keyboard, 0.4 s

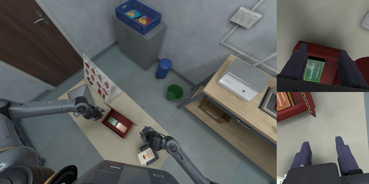R 41 754 -21, -25 94 23, 68 0 74, 45. L -314 786 106, -7 99 8, 48 -4 88, 54. Base. Head 9 69. Camera 916, 0 93 36, 100 0 0

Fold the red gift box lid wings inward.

R> a11 w6 L> a43 r17 w66 k8 q3 l13 x6
